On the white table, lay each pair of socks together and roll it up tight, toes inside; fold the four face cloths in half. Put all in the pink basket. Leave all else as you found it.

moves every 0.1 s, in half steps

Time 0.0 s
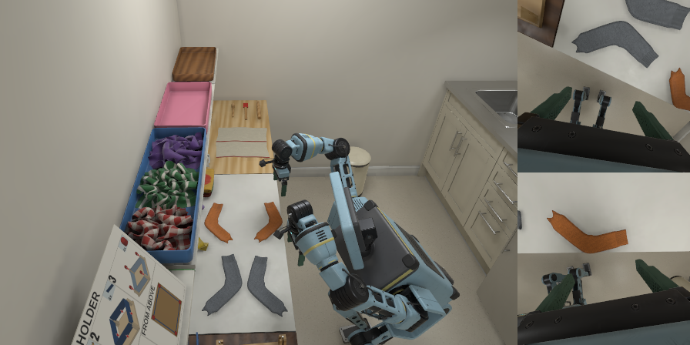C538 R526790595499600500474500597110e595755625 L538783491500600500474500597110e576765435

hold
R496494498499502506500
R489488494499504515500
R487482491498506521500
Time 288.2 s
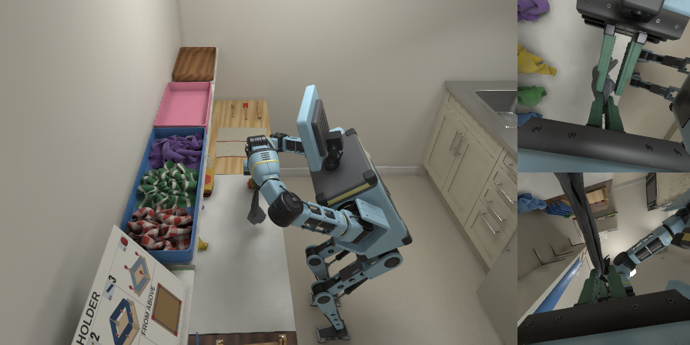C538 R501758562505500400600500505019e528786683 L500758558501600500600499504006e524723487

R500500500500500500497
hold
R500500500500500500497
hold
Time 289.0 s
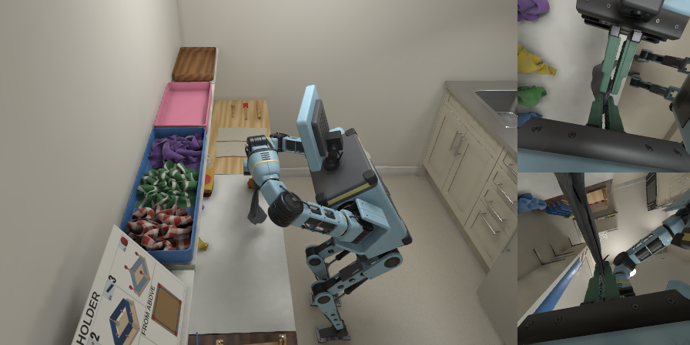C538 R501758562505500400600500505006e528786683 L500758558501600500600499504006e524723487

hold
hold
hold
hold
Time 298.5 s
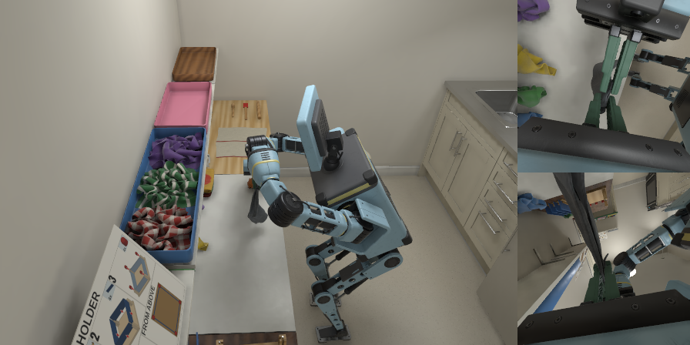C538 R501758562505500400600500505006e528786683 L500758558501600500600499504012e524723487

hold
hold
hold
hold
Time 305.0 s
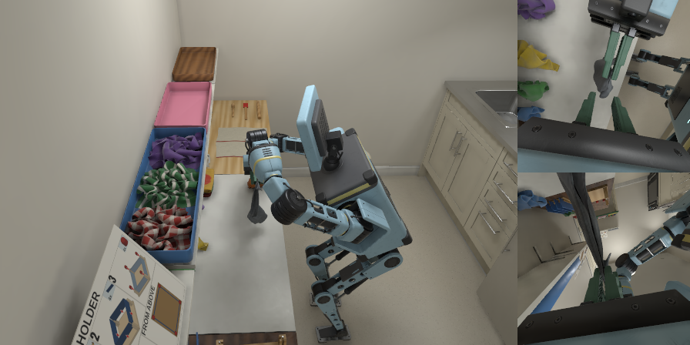C538 R501758562504499400600504504006e529787683 L500750555501600502600498509030e527719486

R498504499494504524500 L502496492512474495500
R498504499491504529500 L501498489514470491500
R500502500489504533500 L503498490516468491500
R500504500489504533500 L503496490515468492503
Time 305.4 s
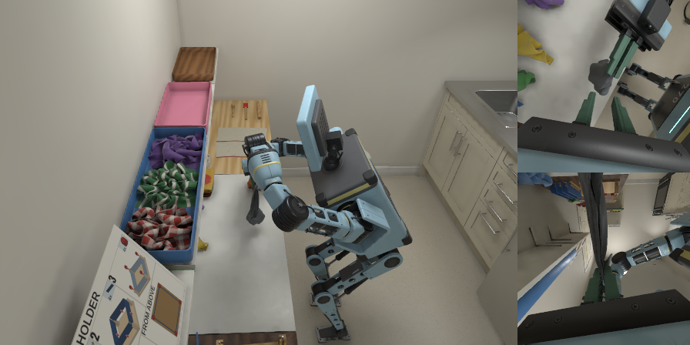C538 R500758562502492400597526500006e530793681 L501749553505599514595491530033e528721480

R500504500488506535500 L501494489515466492500e512502465
R500504500488504535500 L501496489514466491500e513502466
R500504500489504533500 L501496489515468490500e512508465
R500504500489504533500 L501496489516468491503e513510464
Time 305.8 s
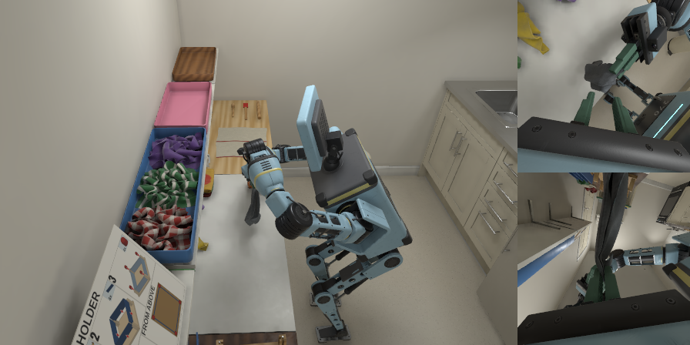C538 R501759562502484401587549494006e533802678 L501748550506596526584481551036e530722472

R500504500489504533500 L500496491515468492500
R500504500489504533500 L498496490515466492500
R500502500489506533500e512534477 L499496488515466492500e510518464
R500502500492506532500 L499496488515468492503
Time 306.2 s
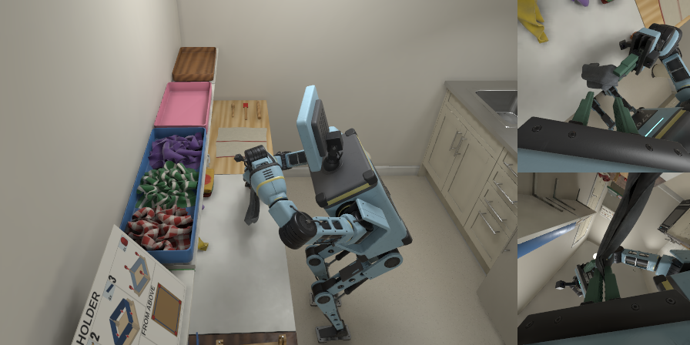C538 R501760562503477403572568486006e535811673 L501747548503592538567470567039e533725464

R500502500492506532500 L498496490515468492500
R502502501494508533500 L500494491515468492500
R503502499494510533500 L501496489515468490500
R501500498495510534500 L500500491515470485503
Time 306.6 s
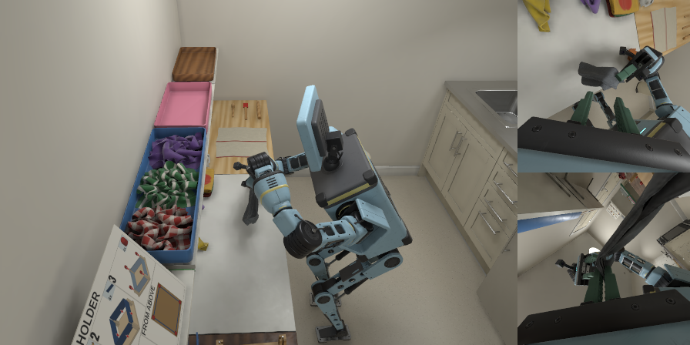C538 R501760562503472404552583478006e538817668 L501746546499587549547457577042e537727457

R498500499495510534500 L500502491515472481500
R497500501496510532500 L499502493516476479500
R500502500496512532500 L501504494517476477500
R500502500496512532500 L501504494517476477500
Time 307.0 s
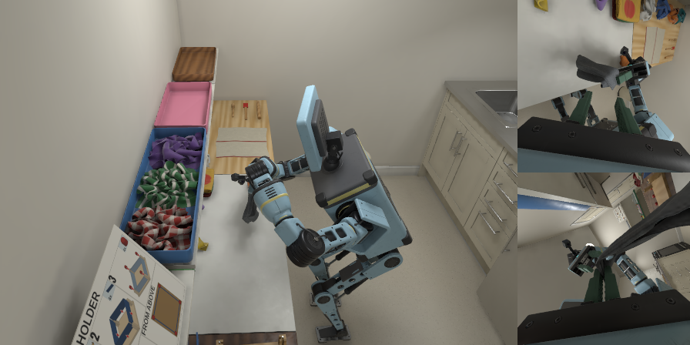C538 R501760562502470405528592472006e540821664 L501747544502580560523442578042e539731452

R502500501495510531500 L502504492515476476500
R500500500494510533500 L502504492515476476504
R501500498495510534500 L501504494517476477500
R500500500497510530500 L498504495517478477500
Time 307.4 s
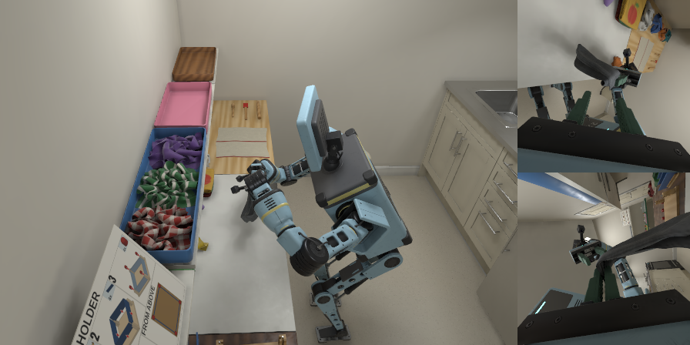C538 R501760562503467406502594467006e542825659 L501748543503572570498430572046e542736447

R500500500497506519500 L497502496510486485500
R500500500499502506500
L502500501
hold
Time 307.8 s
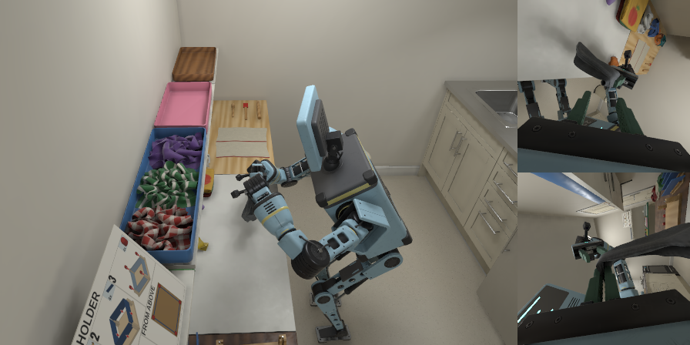C538 R501760562503466406497594466006e542826658 L501748542504570572492429570046e543738445

hold
hold
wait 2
R500500500497506514500 L499502497507490490500
R500500500497510528500 L498504495513480480503
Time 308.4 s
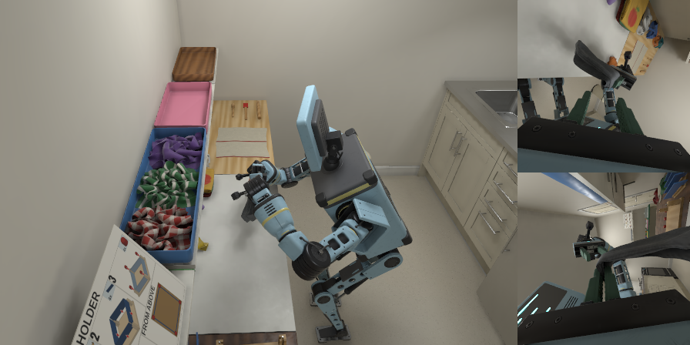C538 R501760562503465406489593465006e543827657 L501748542503567574486427567046e543738444

R500500500496510532500 L498506490515476476500
R500500500495510534500e504510484 L500504491517476477500
R500500500495512534500 L499504493517476477500
R500500500496512532500 L498504495515476476500
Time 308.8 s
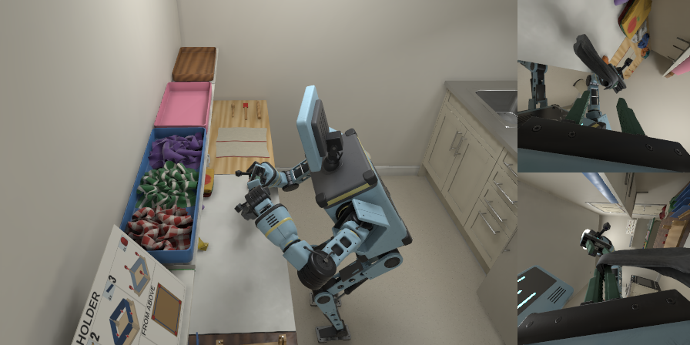C538 R501760562504463407464586464006e544829654 L501749540500557582462424553049e548743440

R502500501496512532500 L498504495516476475500
R500500500498512533500 L498504495516478475503
R501500498499512531500 L499504497512482473500e516504488
R500500500499514531500 L500504500510484469503
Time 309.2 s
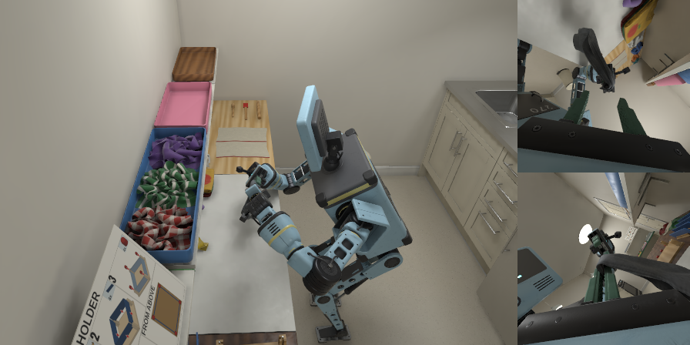C538 R501760562505462407441574467006e545831650 L501750540497548588440429537052e551745436

R500500500498514533500 L501504503509486466500
R500500500500512534500 L501506503509486466500
R500500500501512532500 L499506502509486466500e500518496
R500500500499514531500 L501504503511486467503
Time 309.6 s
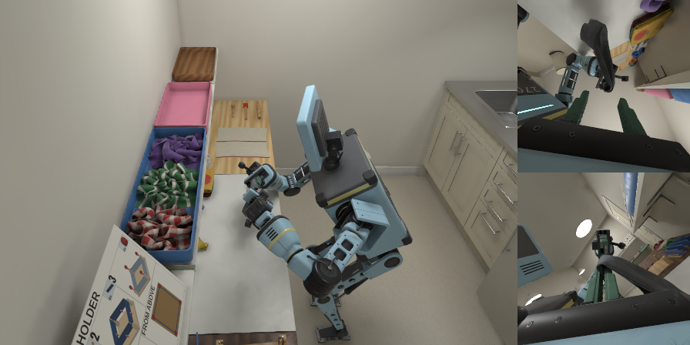C538 R501760562505463407422556473006e546832647 L501751540500542591420445525055e552747435

R500500500499514531500 L500504504511486467500e497526496
R500500500498512533500 L501502503509486466500
R500500500498512533500 L501504503508486468500e497528496
R500500500499514531500 L500504504510486469500
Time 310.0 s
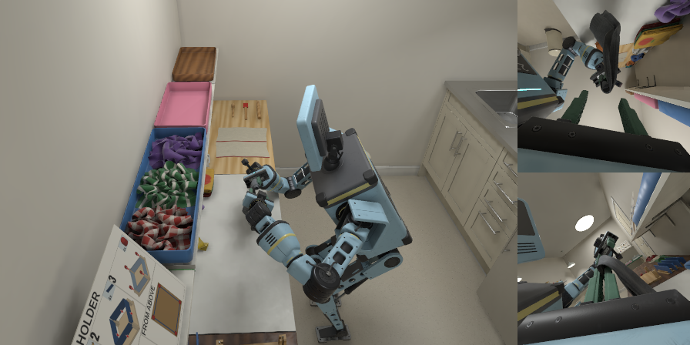C538 R501760562505462407408535481006e547833644 L501752541499536593407465512055e552752435

R500500500499514531500 L498506504511486467500e500526496
R500500500499512531500 L499504502509486466504
R500498500499512531500e497502494 L499504502509488466500e502526496
R502496501499512531500 L501500503510488469500
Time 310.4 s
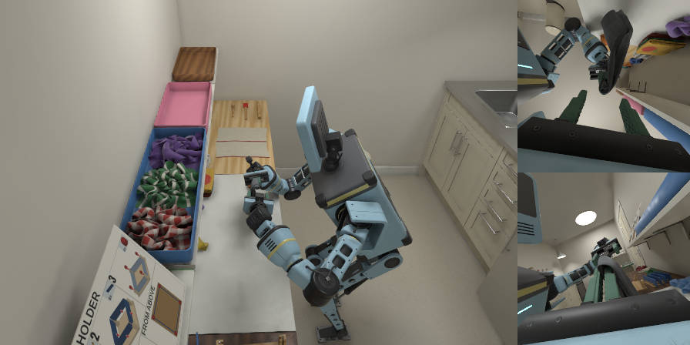C538 R501760562505463407401511490006e546834642 L500753541498529596401490501059e552757434

R500502500500510525500 L499506502507488474500e504520497
R501502498499508518500 L499502502505492482500
L499502502
hold
